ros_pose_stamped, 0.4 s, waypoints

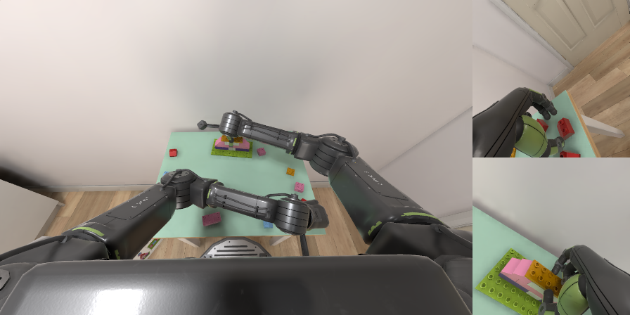R 563 8 811, 2 -2 -100, 99 -12 2, 16, tips 17 25 106, 17 68 108, 6 45 63, -10 43 56, -22 42 51. L 211 -224 803, 16 2 -99, -10 100 0, 37, tips 15 -21 125, 24 -73 125, 6 -73 125, -10 -40 66, -21 -39 59. Base. Head -1 55. Camera 94 -2 1347, 57 -1 -82, -2 -100 0
right_pose: {position: {x: 0.5633, y: 0.0078, z: 0.8114}, orientation: {x: 0.748, y: 0.664, z: 0.001, w: 0.011}}
right_gripper: {position: 0.0161}
right_thumb: {thumb_x: 0.0174, thumb_y: 0.0254, thumb_z: 0.1063}
right_index: {index_x: 0.0173, index_y: 0.0676, index_z: 0.1081}
right_middle: {middle_x: 0.0061, middle_y: 0.0453, middle_z: 0.0625}
right_ring: {ring_x: -0.0100, ring_y: 0.0425, ring_z: 0.0563}
right_little: {little_x: -0.0220, little_y: 0.0420, little_z: 0.0512}
left_pose: {position: {x: 0.2115, y: -0.2239, z: 0.8028}, orientation: {x: -0.049, y: 0.995, z: 0.005, w: 0.083}}
left_gripper: {position: 0.0372}
left_thumb: {thumb_x: 0.0151, thumb_y: -0.0210, thumb_z: 0.1246}
left_index: {index_x: 0.0236, index_y: -0.0733, index_z: 0.1252}
left_middle: {middle_x: 0.0062, middle_y: -0.0731, middle_z: 0.1254}
left_ring: {ring_x: -0.0097, ring_y: -0.0400, ring_z: 0.0664}
left_little: {little_x: -0.0207, little_y: -0.0391, little_z: 0.0594}
base: {forward: 0.0000, left: 0.0000, turn_left: 0.000}
head: {pan: -0.016, tilt: 0.960}

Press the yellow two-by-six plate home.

right_pose: {position: {x: 0.5634, y: 0.0079, z: 0.8225}, orientation: {x: 0.748, y: 0.664, z: 0.001, w: 0.011}}
right_gripper: {position: 0.0264}
right_thumb: {thumb_x: 0.0159, thumb_y: 0.0156, thumb_z: 0.1096}
right_index: {index_x: 0.0156, index_y: 0.0789, index_z: 0.1118}
right_middle: {middle_x: 0.0061, middle_y: 0.0448, middle_z: 0.0650}
right_ring: {ring_x: -0.0099, ring_y: 0.0412, ring_z: 0.0574}
right_little: {little_x: -0.0213, little_y: 0.0410, little_z: 0.0522}
left_pose: {position: {x: 0.2111, y: -0.2240, z: 0.8029}, orientation: {x: -0.049, y: 0.995, z: 0.005, w: 0.082}}
left_gripper: {position: 0.0376}
left_thumb: {thumb_x: 0.0153, thumb_y: -0.0207, thumb_z: 0.1247}
left_index: {index_x: 0.0236, index_y: -0.0735, index_z: 0.1257}
left_middle: {middle_x: 0.0059, middle_y: -0.0729, middle_z: 0.1247}
left_ring: {ring_x: -0.0097, ring_y: -0.0412, ring_z: 0.0653}
left_little: {little_x: -0.0211, little_y: -0.0391, little_z: 0.0593}
base: {forward: 0.0008, left: -0.0002, turn_left: 0.000}
head: {pan: -0.019, tilt: 0.958}
